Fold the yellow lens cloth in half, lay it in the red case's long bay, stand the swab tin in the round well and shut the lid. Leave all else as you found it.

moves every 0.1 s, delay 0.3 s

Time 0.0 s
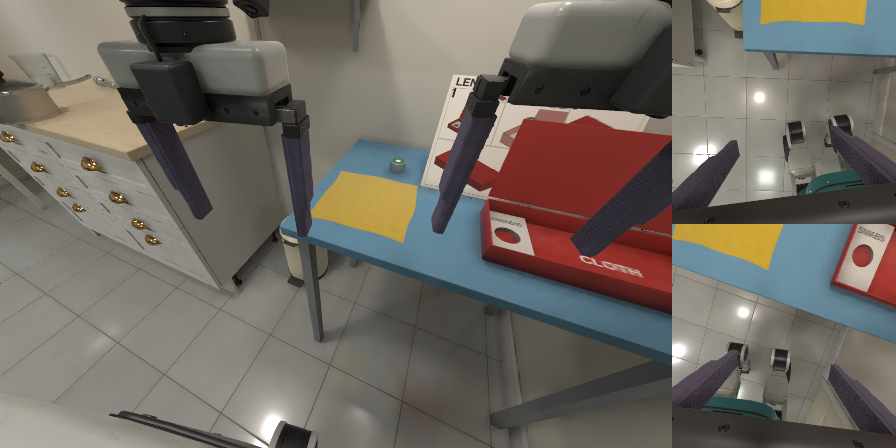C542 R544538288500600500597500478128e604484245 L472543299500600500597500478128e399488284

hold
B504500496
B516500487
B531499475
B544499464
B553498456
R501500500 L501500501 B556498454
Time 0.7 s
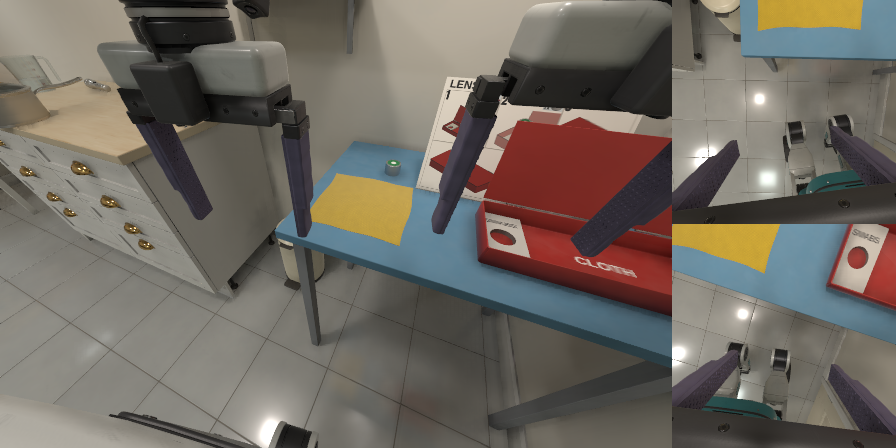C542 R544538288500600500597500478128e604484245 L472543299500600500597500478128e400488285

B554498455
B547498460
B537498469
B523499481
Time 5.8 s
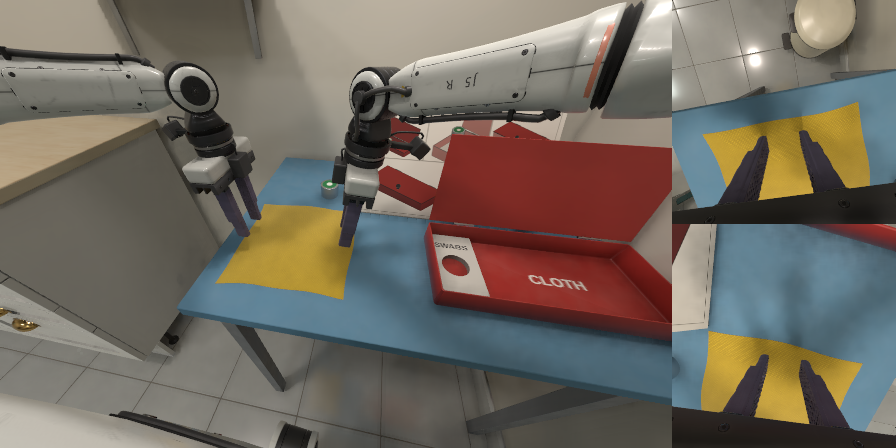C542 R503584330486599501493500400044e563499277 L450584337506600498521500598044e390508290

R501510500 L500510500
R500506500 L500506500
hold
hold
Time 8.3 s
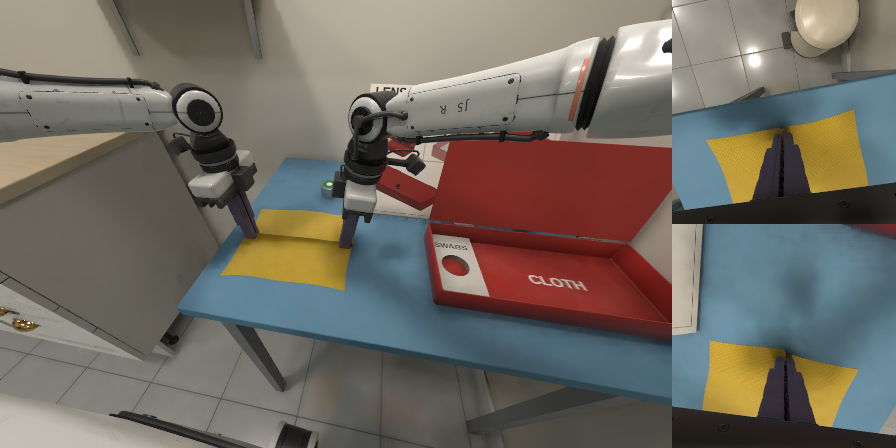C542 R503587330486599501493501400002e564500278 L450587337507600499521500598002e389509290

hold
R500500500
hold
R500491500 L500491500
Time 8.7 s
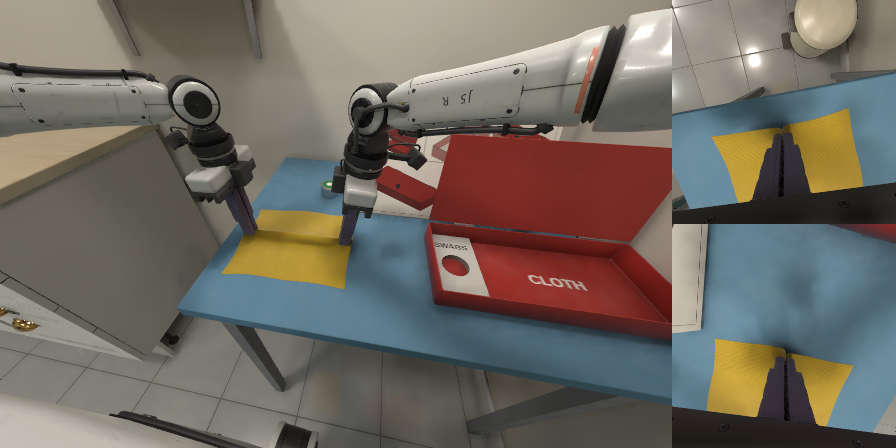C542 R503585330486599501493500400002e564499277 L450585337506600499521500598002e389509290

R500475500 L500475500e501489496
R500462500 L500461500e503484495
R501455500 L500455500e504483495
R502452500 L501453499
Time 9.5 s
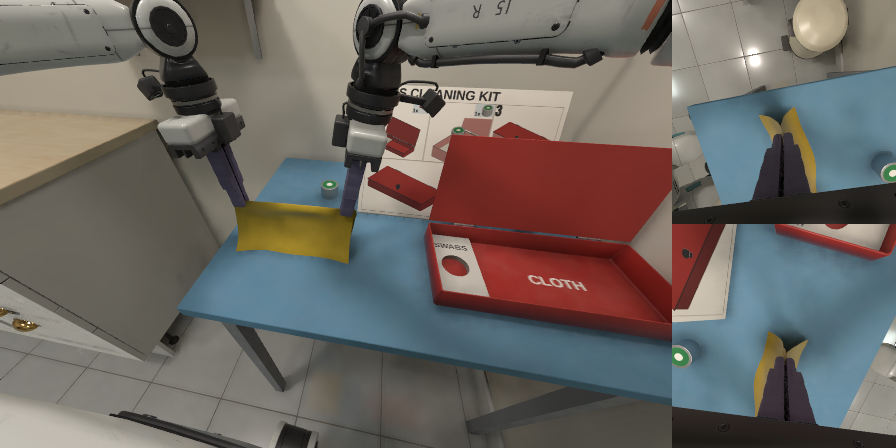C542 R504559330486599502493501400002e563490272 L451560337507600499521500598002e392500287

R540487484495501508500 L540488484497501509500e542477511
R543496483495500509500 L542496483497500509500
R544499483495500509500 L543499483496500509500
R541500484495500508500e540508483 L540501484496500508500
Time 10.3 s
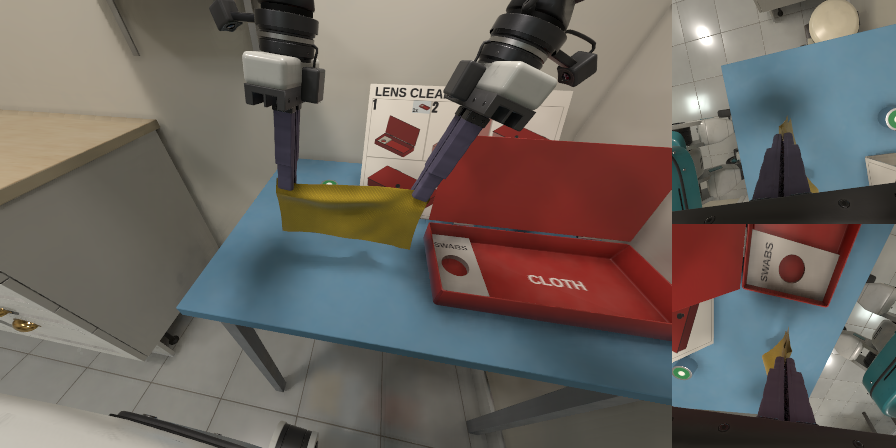C542 R533548318465593491493488401002e593489261 L480547325485598490521513597002e422486294

R499500500
hold
hold
B499500498
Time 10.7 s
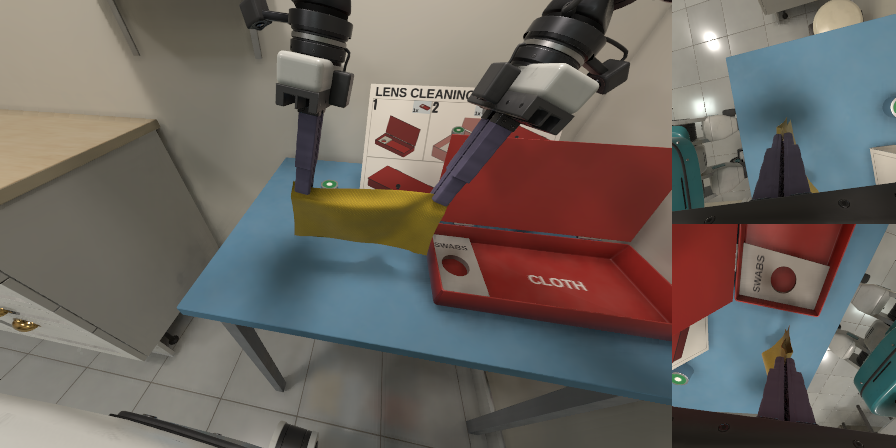C542 R538548316463592489493486401002e599491258 L485547323483598489520514597002e431485296

B499500489
B500500472
R502500500 B500500455
L501500500 B500500444
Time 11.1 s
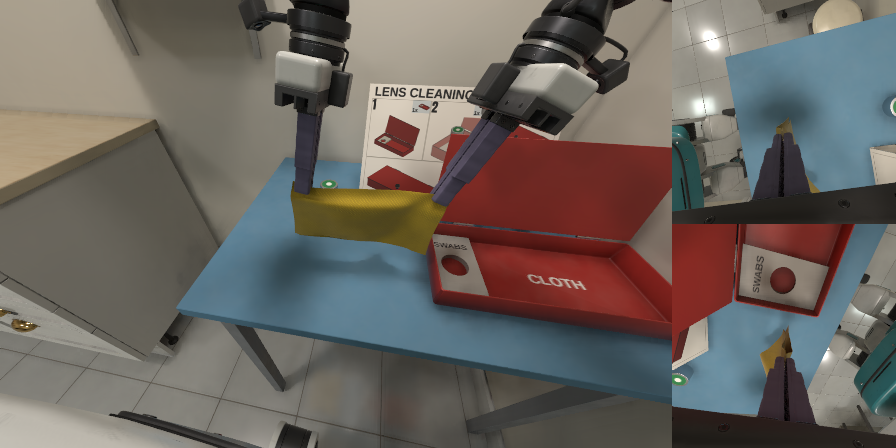C542 R538548316463592490493486401002e599491258 L485547323483598489520514597002e430485296

B500500440
L500500500500501500500 B500500443
B500500454
B500500469
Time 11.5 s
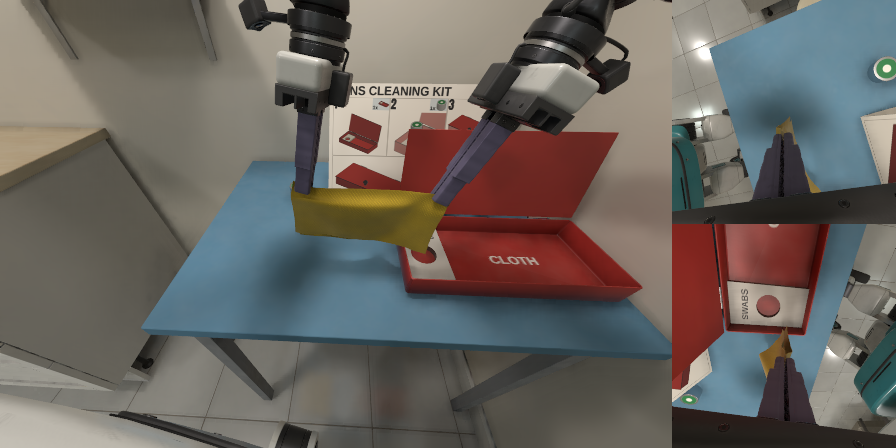C542 R538548316463592490493486401002e599491257 L485547323482598489520514597002e431485296

hold
R499500500 L497501500
hold
L499500500
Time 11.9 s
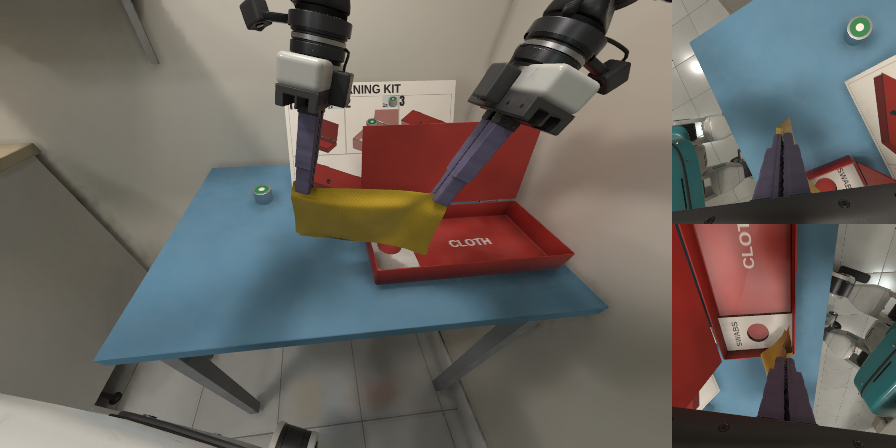C542 R538548316463592490493486401002e599491258 L485547323482598489521514597002e430485296

hold
hold
hold
R500500500 L500500500
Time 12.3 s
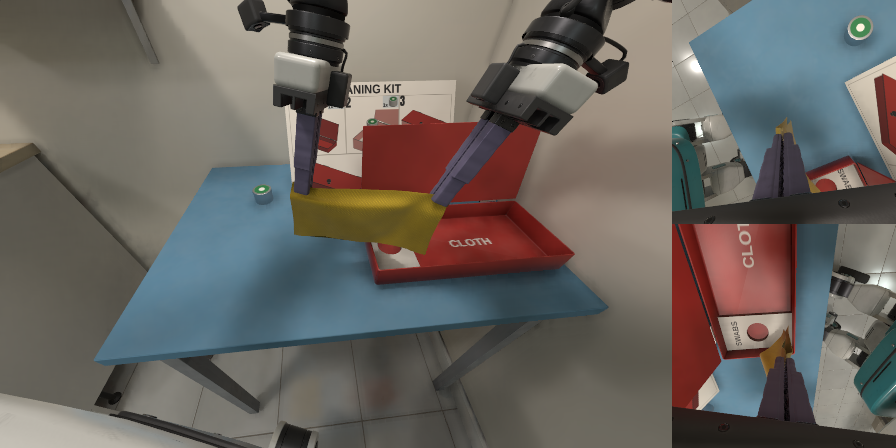C542 R538548316463592490493486401002e599491258 L485548323483598489521514597002e430485296

hold
R506500500500499499500 L505500499500499499500
R523500501500497495500 L523501497499497495500
R540501502500495491500 L540501495498495491500
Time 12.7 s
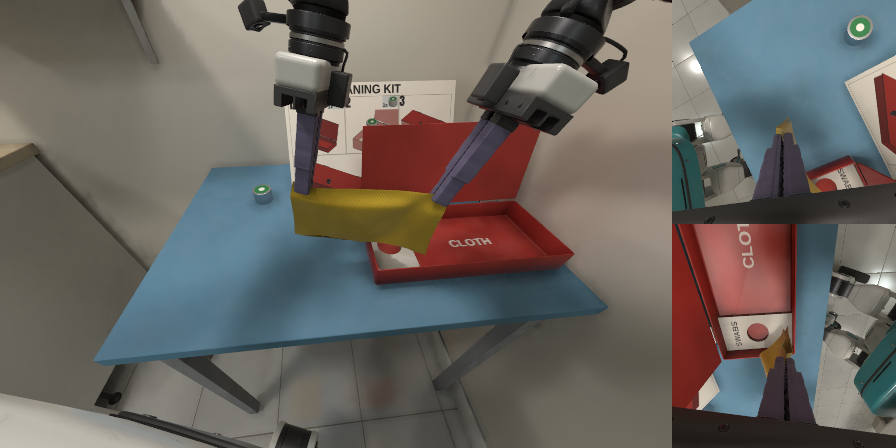C542 R538548316463592490493486401002e599491258 L485548323483598489521514597002e430485296

R550501503500493489500 L549501493498493489500
R553501503499492488500e498497499 L553500492499492488500e520502502
R554500503499492487500 L555500493499492487500e520502502
R554500504500493487500 L555500493498492487500e520505503
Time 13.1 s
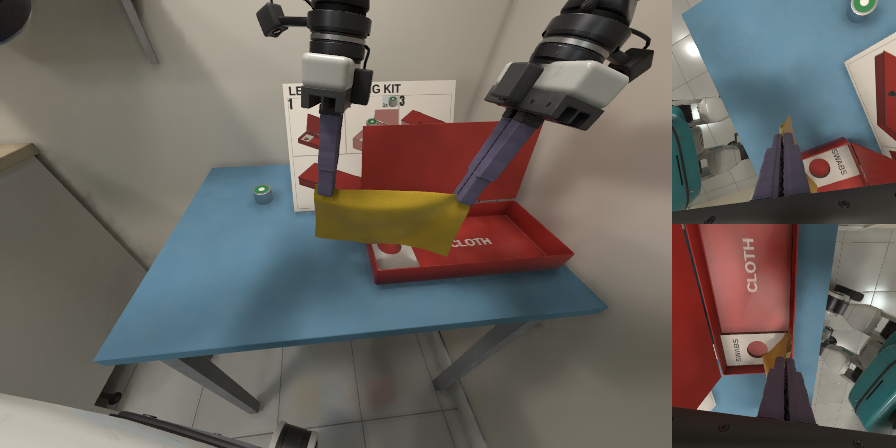C542 R550548317472595488498487401002e600491257 L497548322492599487517515598002e434486297

R554501504500493487500 L555500493498492487500e519506503
R555500503500492487500 L555500493498492487500e519506502
R554499503500492487500 L555499494498492487500e519506501
R553500504500493487500 L554499494498493487500e518507501
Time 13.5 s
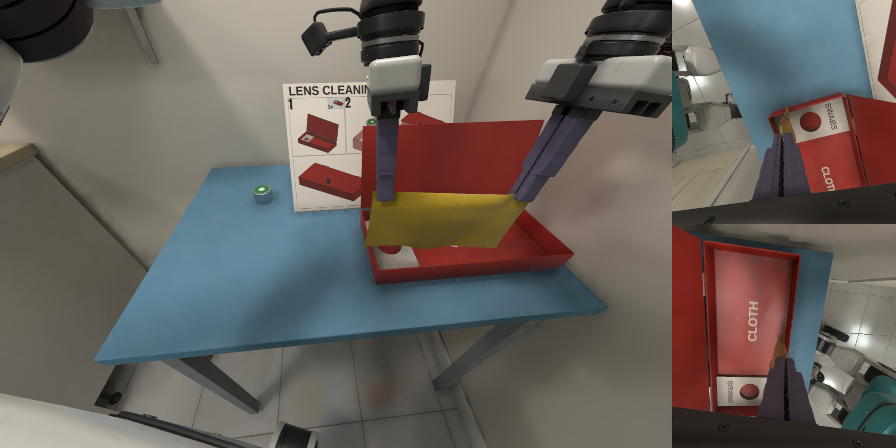C542 R577548319494599485508485401002e600491256 L524548318514598484506515599002e446489298

R549500504500493487500 L549499494499493488500e516507501
R540500503500494489500 L539499496499494490500e513505500
R522499501 L521499498
hold
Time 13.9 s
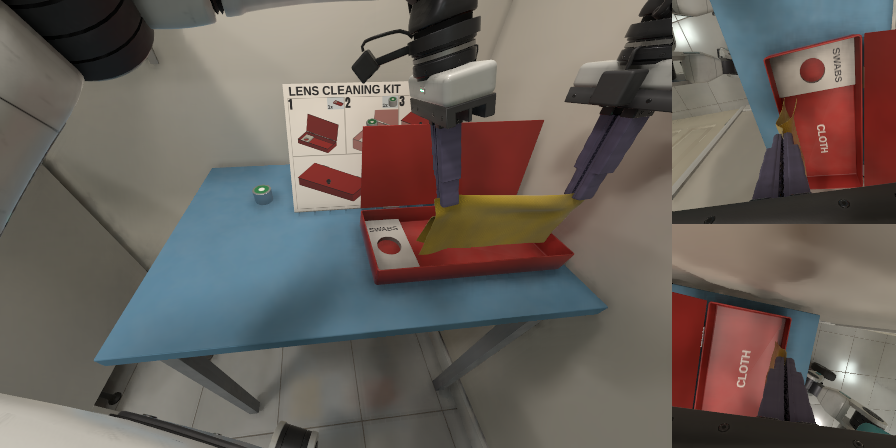C542 R600548320514598485516483403002e600491256 L547548315533593484498517598002e455492299

L499499500500499499500
R500500501500500499500
hold
R500501500
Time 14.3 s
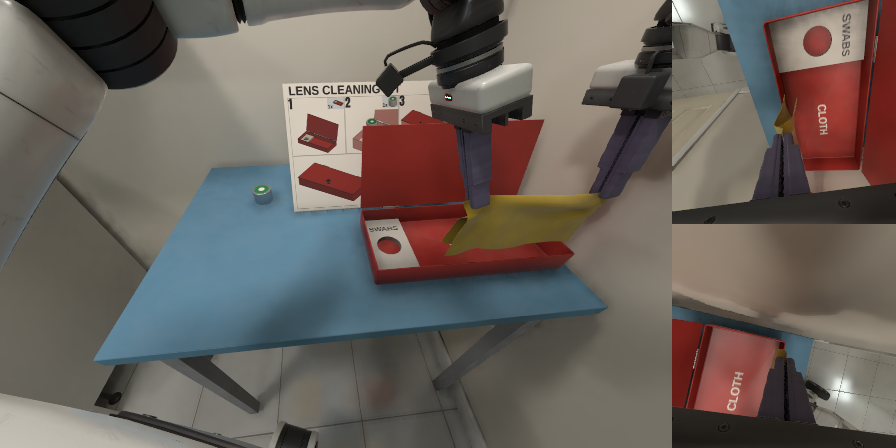C542 R605547320519597486518482403002e601491256 L553548314538591485496518598002e457492298

hold
hold
hold
hold
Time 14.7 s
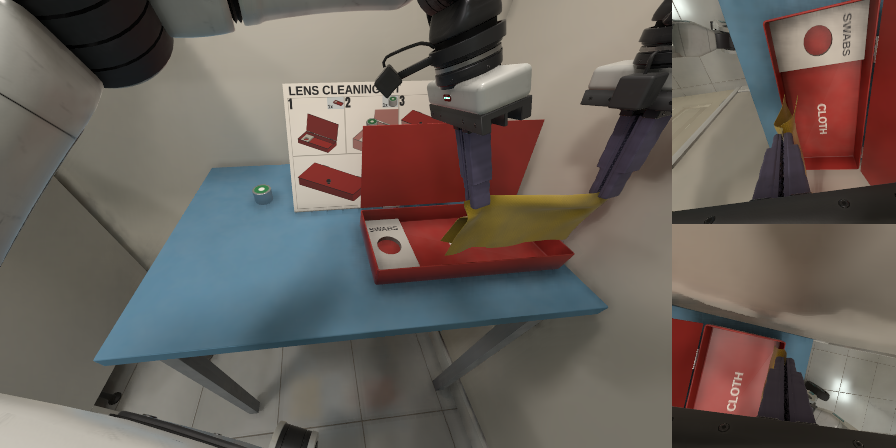C542 R605547320519597485518482403002e600491256 L553548315539591485496518598002e456492298

hold
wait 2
R495507494502501498500 L493507495502501499500
R490516489504501497500 L488515491503501498500
R492524493 L490523495
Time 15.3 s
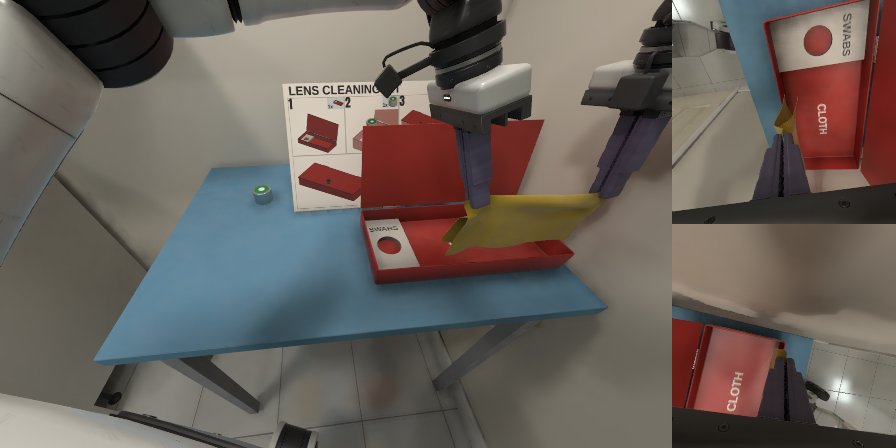C542 R605547320519597485518482403002e600491256 L553548315539591485496518598002e456492298

R496531502502501500500 L495530503501500500500
R498532513505501501500 L497532514505500501500
R498527521509500501500 L496527522510500501500
R497523526512500501500e509515502 L495523526511500502500
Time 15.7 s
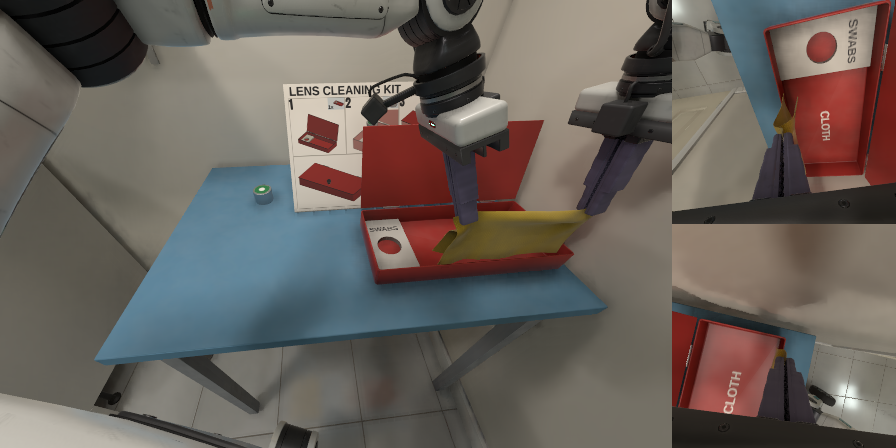C542 R602557318521597489517486403002e605492252 L550557313541591488497515599002e450494301

R497523528512500501500e510517502 L495523528511500502500e503500499
R498523528512500501500e507514503 L496523528511500501500
R497523526511500501500e505511502 L496522527512500501500
R497523524511500501500e504510502 L496522525511500502500
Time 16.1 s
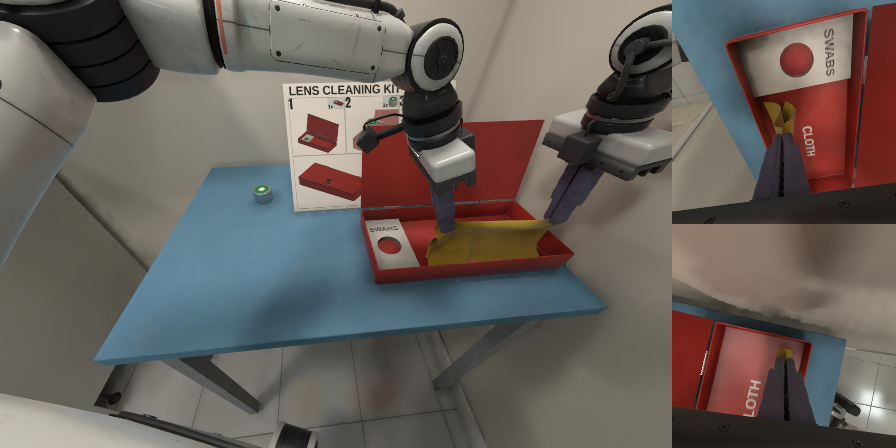C542 R601568329520598504517500401002e608499254 L548568323539592501497500600002e451495302

R498523522510501501500 L496522522510500502500
R498521520509501501500 L496521520508499501500
R498520517507500500500 L496520517506499501500
R499518516506500500500 L497518516505500501500
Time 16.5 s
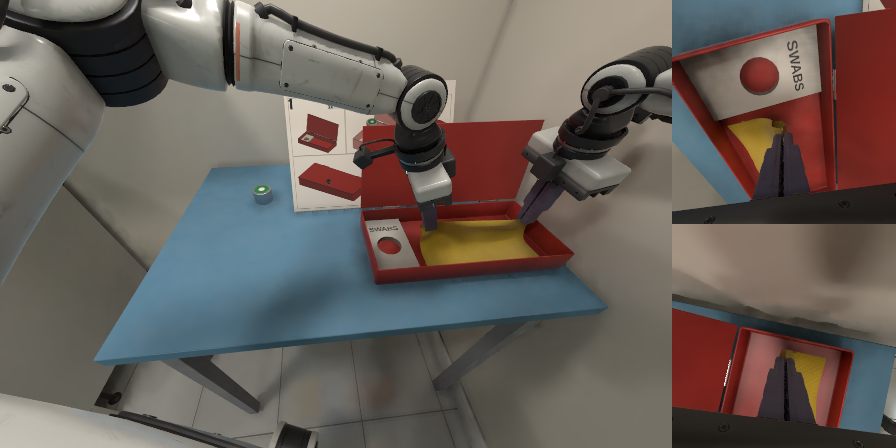C542 R600577338518597517517514402002e610502255 L548577333537592514498486599002e452496302

R499515514505500501514 L497515515505500501514
R499508509 L497509509
hold
R500501501
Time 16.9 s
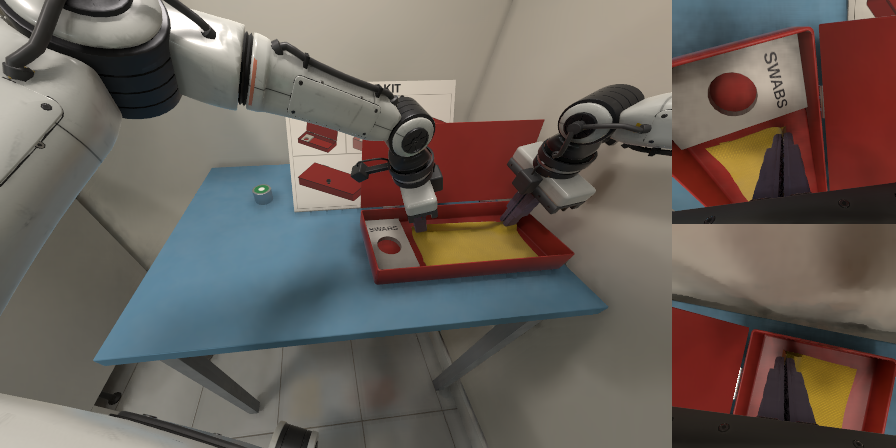C542 R600586346517595527517524404002e610507258 L547586341537590523498476597002e455500303

L498500501
hold
hold
hold
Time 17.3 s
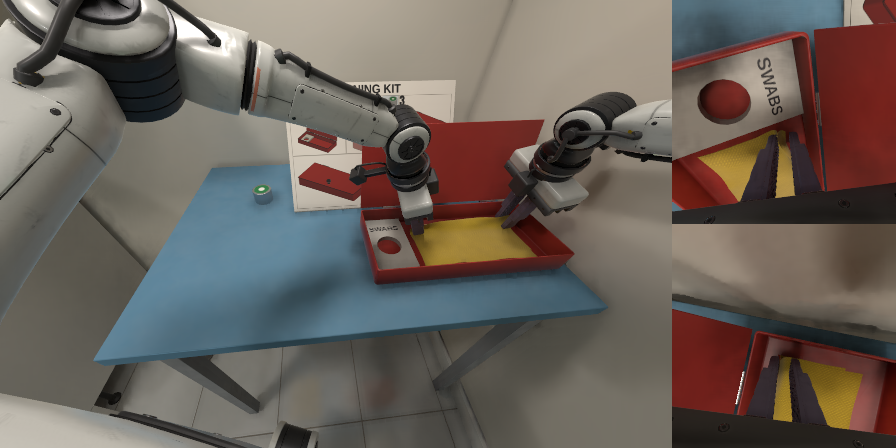C542 R600586347517595527517525405016e610508258 L546586342536590524497475597016e455500303

hold
hold
hold
L500501501
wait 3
R500495505 L499495506
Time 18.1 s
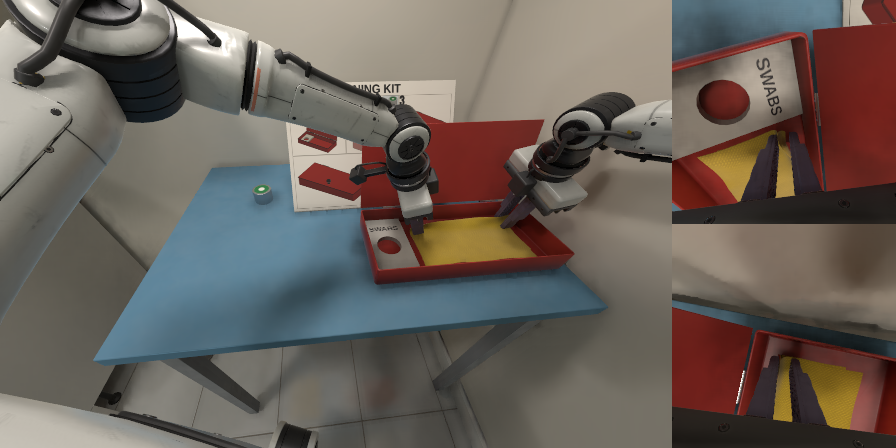C542 R599586347517595528517525405016e610508258 L546586342536590524498475597016e455500303

R499488509 L499488509
R499477503 L499477503
R500467494 L500467494500500500503e495482492
R499461487 L494464490
R495461483499499500505 L485469490500501500510
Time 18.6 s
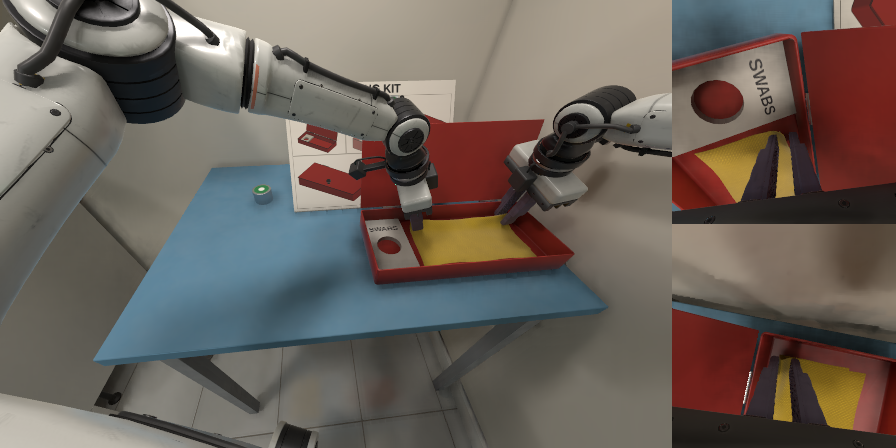C542 R599583349517595527517524405016e608506259 L546583344536590524498476597016e454499303

R489466479497494499500 L470481492498504502500
R484470476495489499509 L457491494496507505508
R482472475493488499500e498484489 L449496496495508506500e462499500
R481472473493488498514 L445498496495507506509
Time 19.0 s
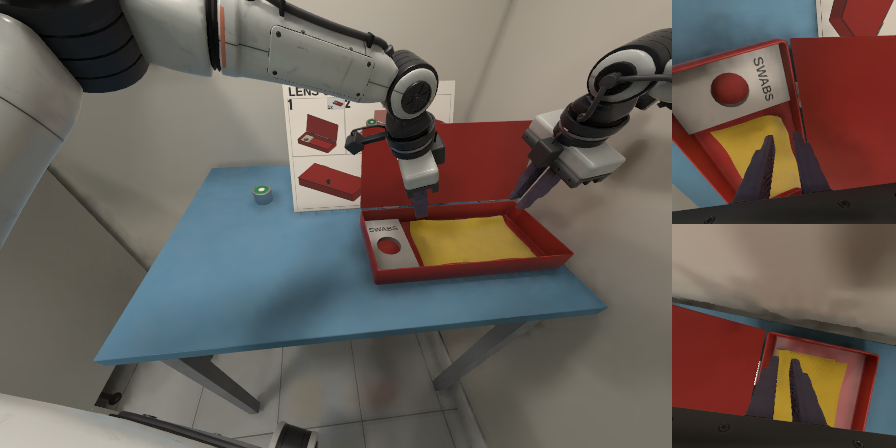C542 R598566343517595527519524405016e610499252 L541569340536590523499475597026e445492300

R480472472494488498500 L444499496496507506500
R480472472494488499504 L444498496496507506508
R481472473493488499500 L444498496496507507500e464503493
R480471473493488499504 L443499496495508507508e467503491
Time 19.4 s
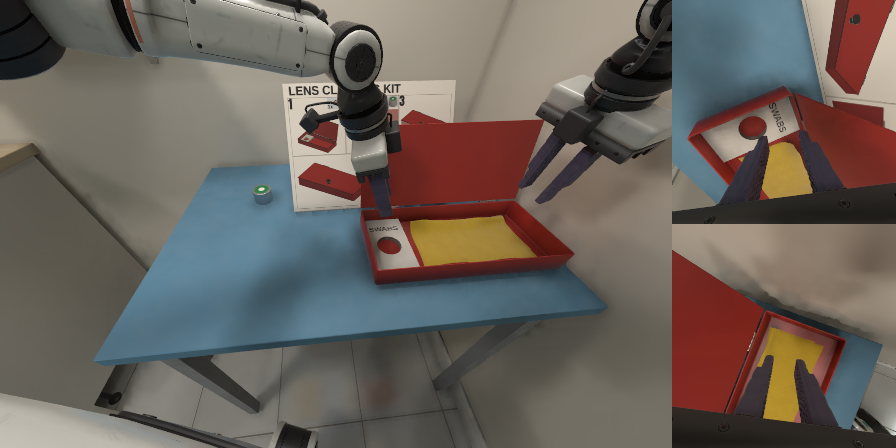C542 R590553331515596522537515408030e610493247 L518567338531594514511482598043e427492300

R480471472494488499500 L443499496495508506500e468505490
R481472472494488498505 L443498497496507506509
R481472473494488498500 L443498498496507507500
R481473474493488499500e490486496 L444499501495508507504
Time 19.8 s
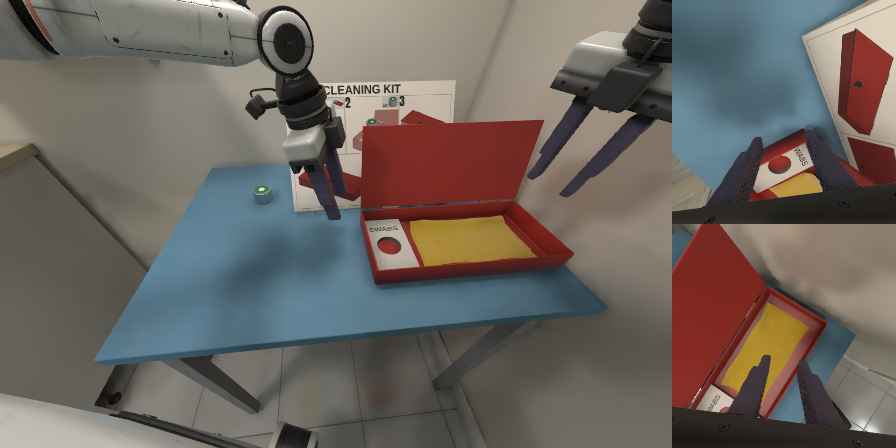C542 R582542321513598516552507415038e608489244 L497566337525597506522488597059e414493297

R485478479494490499500 L449501513496509506500
R489484485497494499500 L456504527498511504500
R494492492498497500500 L466507540499512503500e509509511
R498497497499499500503 L475508548499511502500e521509517
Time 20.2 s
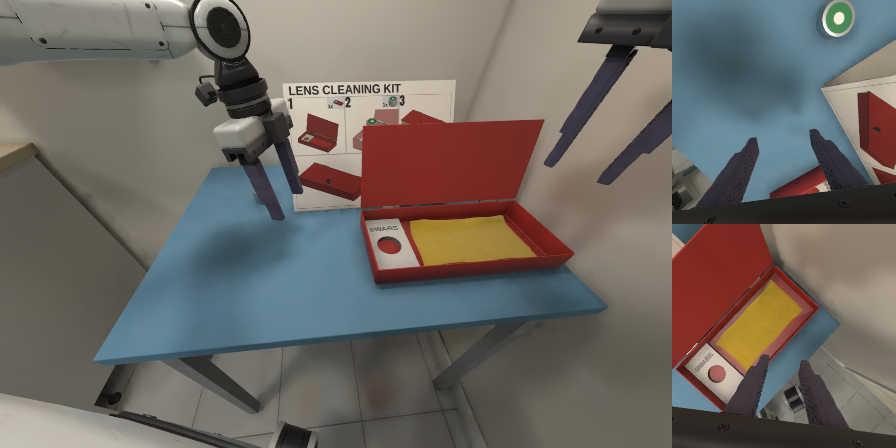C542 R573529309513599510567499426043e605483242 L472565336516599498534496594072e401497292

L480509551500511501500e528512522
L482510551501511501500e533515522
L484508545501510501500
L486507538501509501500
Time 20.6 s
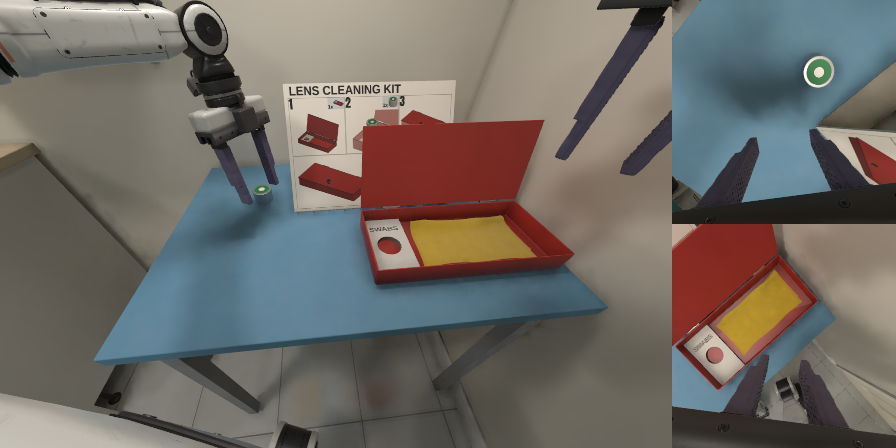C542 R570525304513599508571496430043e603481241 L455567355512599492551500586072e406503299

L491505525501506501500
L497503511
hold
hold
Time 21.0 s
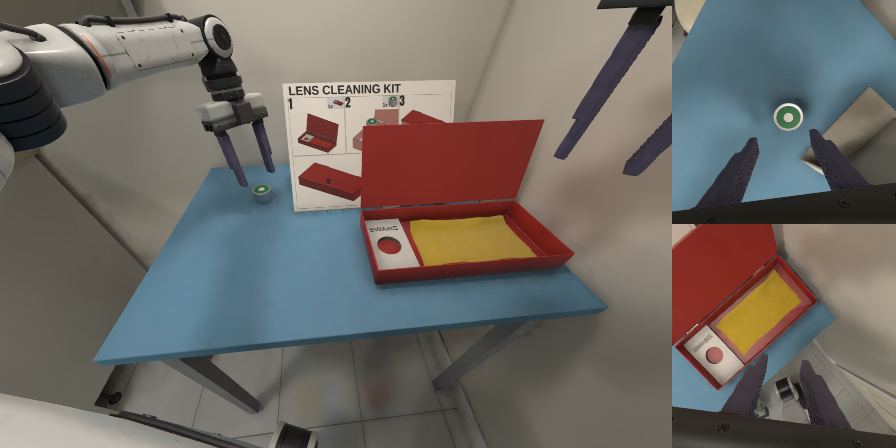C542 R570525304513599508571496430046e603481241 L449570371511599490563500578072e419509306

L500511502
L500523502
L500526501
L500522501
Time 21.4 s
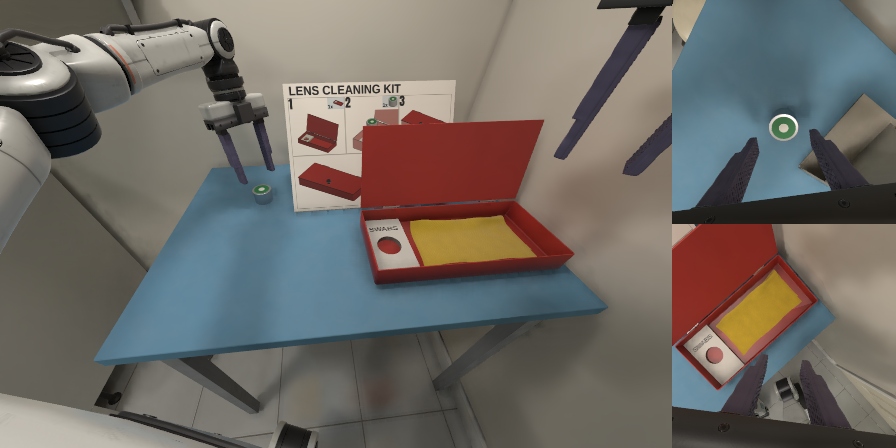C542 R570525304513599508571496430046e604481241 L448571374511599491564500577072e423511307

L500520501
L500518500
L500511500
hold
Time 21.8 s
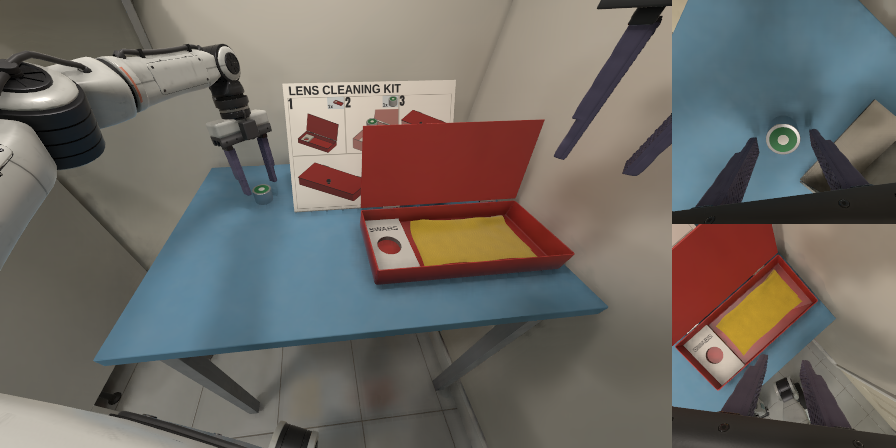C542 R570525304513599508571496430046e604481241 L448582374510599491564500577072e421516308

hold
L500500500501500500460
L500500500500500500460
L500499500500500500460
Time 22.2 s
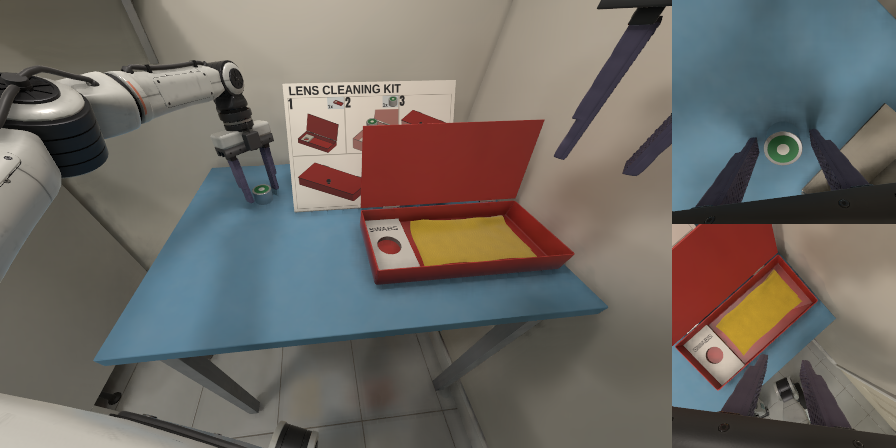C542 R570525304513599508571496430046e604481241 L448586374510599491564500577072e420517308

hold
hold
L499500500500500500460
L500501500500500500490
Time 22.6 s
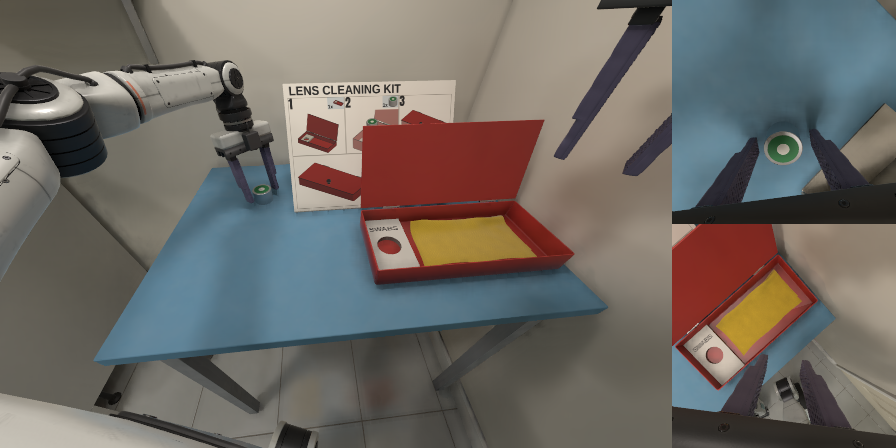C542 R570525304513599508571496430046e604481241 L448586374510599491564500577072e420517308

L500501500500500500490
L500500500500500500490
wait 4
L501483498e502489498
L502466494500499500500e499480495
L506466481500495500500e482477488
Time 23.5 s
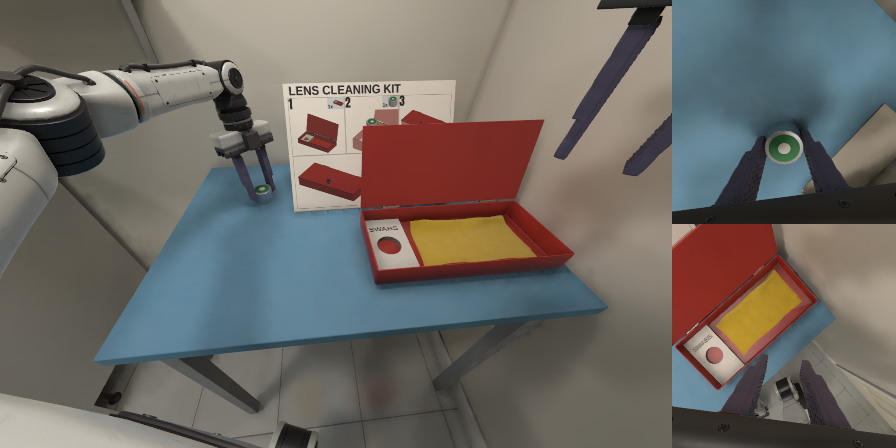C542 R570525304513599508571496430046e604481241 L448586374510599492564500577048e419517308

L509478466499491500500e467477481
L512485456499489500500e462480476
L514487451499488499500e465482475
L516489449499488499500
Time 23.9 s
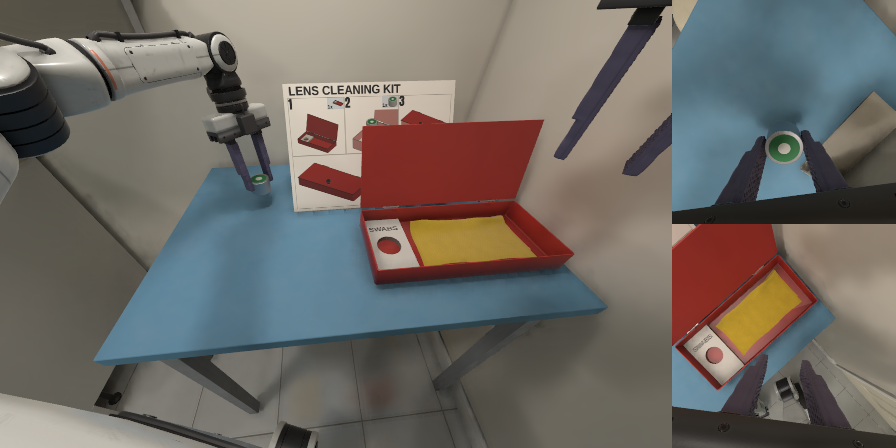C542 R570525304513599508571496430046e604481241 L451573366510599493558500581048e412507303

L518490450499488499500
L527493457499488500500
L539496466499489500500e508487498
L548499478499492500500e523486507
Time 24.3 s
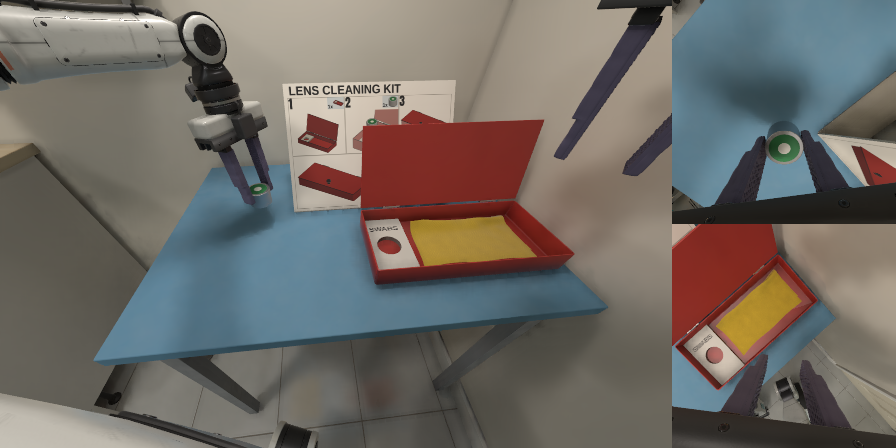C542 R570525304513599508571496430046e604481241 L458568344512599495542499591048e398500292

L552501488499494499500e532489512
L554503493499495499500e537492514
L554504494500495499500e540493513
L554504494500495499500e542494511
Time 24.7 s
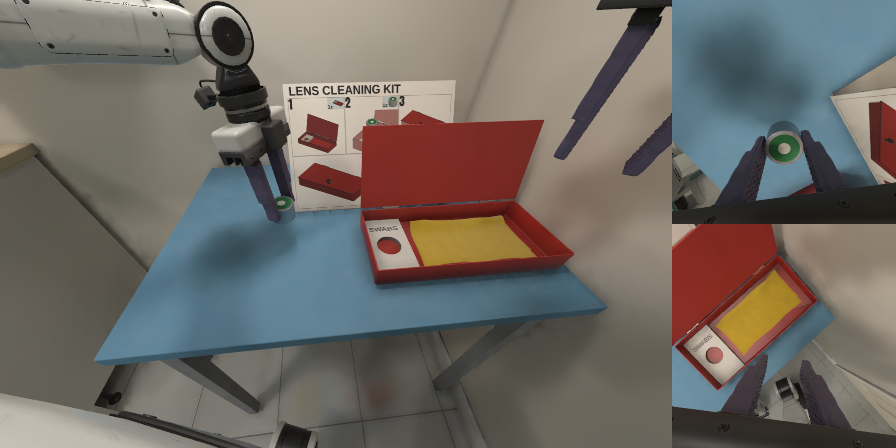C542 R570525304513599508571496430046e603481241 L477567334512599496530500595048e407495295

L554503494500495499500e543496509
L554504494501495499500e544498507
L553504494501495499500e545500505
L550503495500495499500e543502502
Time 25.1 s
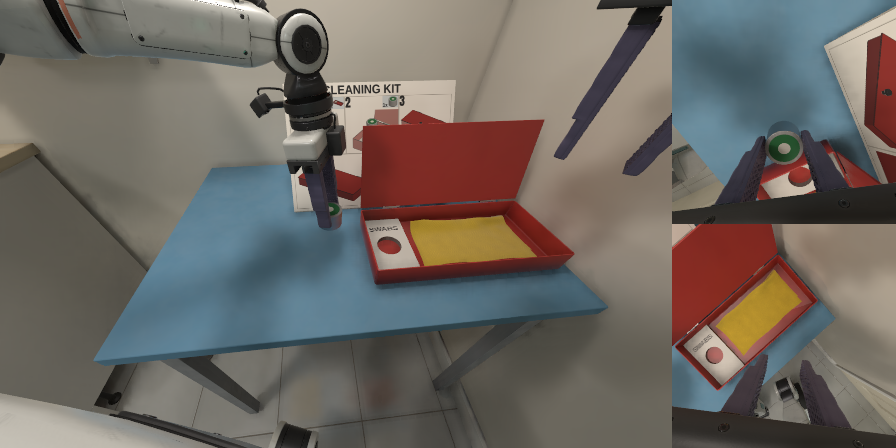C542 R570525304514599508571496430046e603481241 L501569331513599496522501597048e426492300

L543503495500496499500
L526502497
L509500499501499500500
hold
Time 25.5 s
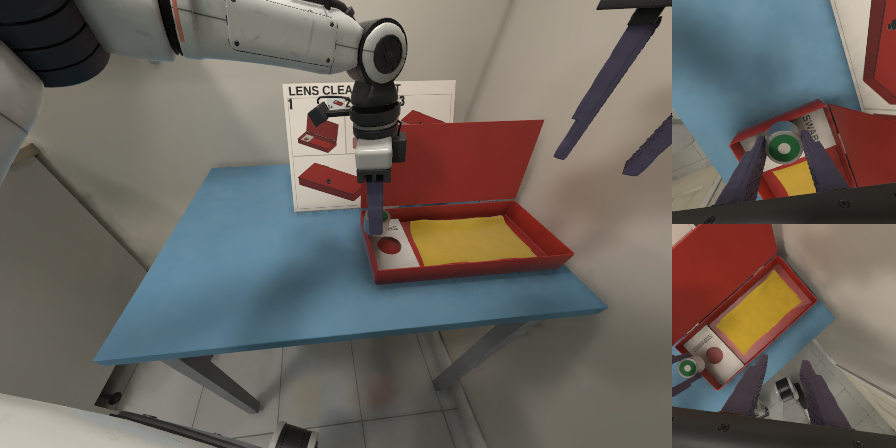C542 R570525304513599508571496430046e603481241 L523571328513599497515501599048e446493301

hold
hold
hold
L501511500
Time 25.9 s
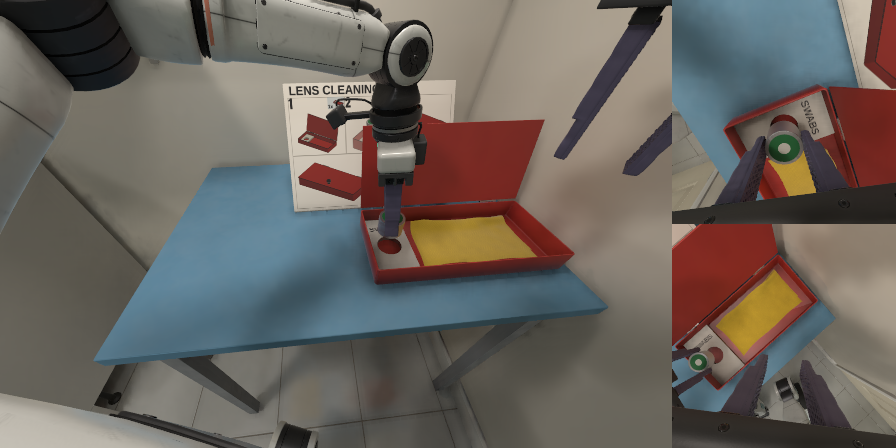C542 R570525304513599508571496430046e603481241 L526571328513599498514500599048e448493301

L504521500
L504523500
L503518500
L502514500500500499500
L500512500
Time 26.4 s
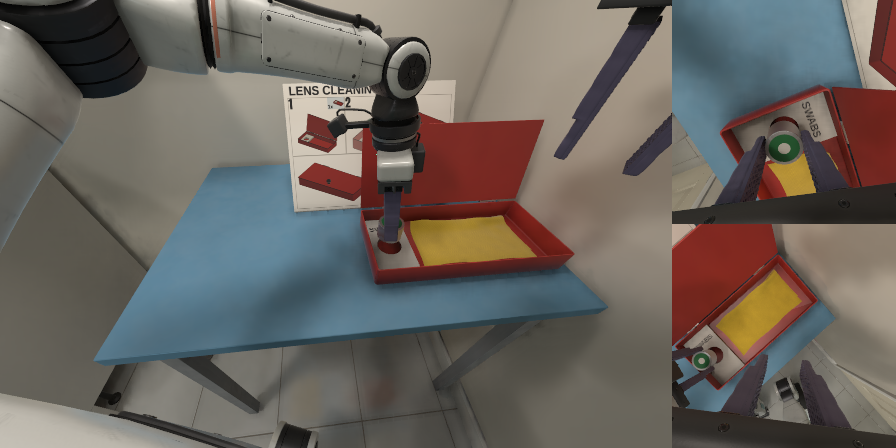C542 R570525304513599508571496430046e603481241 L527577328513599498514500599048e449496302

L500510501
L500509500
L500506500
hold
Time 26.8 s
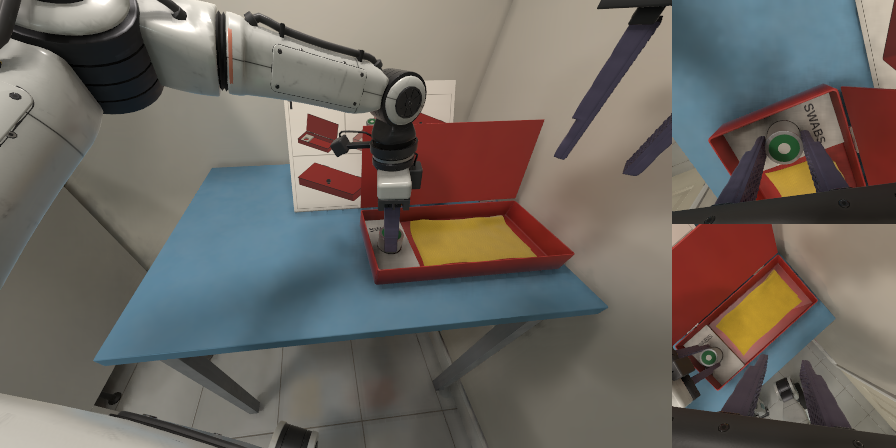C542 R570525304513599508571496430046e604481241 L527583328514599498514500599048e449499304

hold
L500501500500500500516
hold
hold
hold
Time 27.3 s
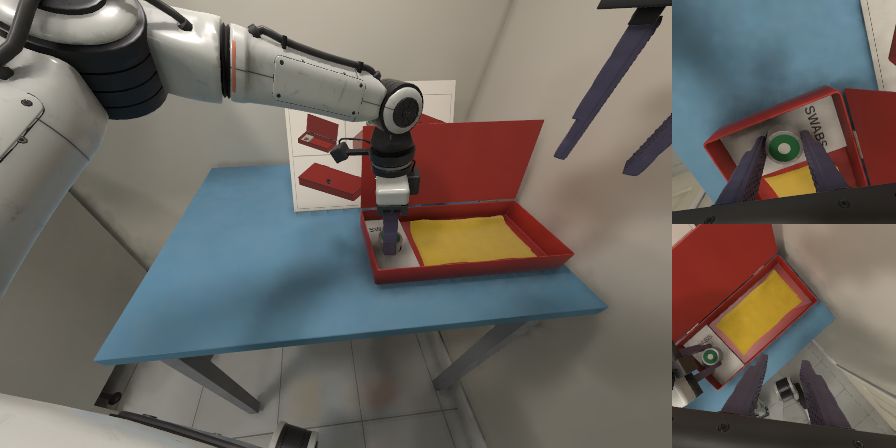C542 R570525304513599508571496430046e604481241 L527585328514599498514500599048e450500304

L500491500e501494497
L500476500e500488494
L500466500e499486493
L500464500e499487493
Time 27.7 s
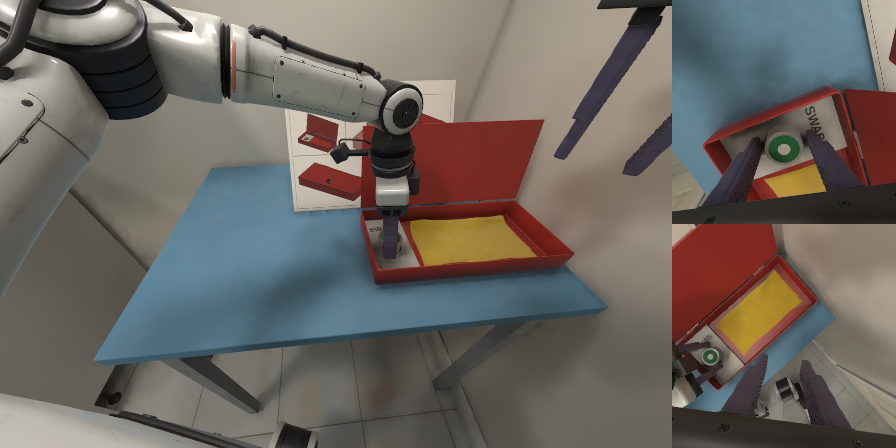C542 R570525304513599508571496430046e603481241 L527585328514599498514500599064e450500304

L500473500
L500488500
L500497500
hold
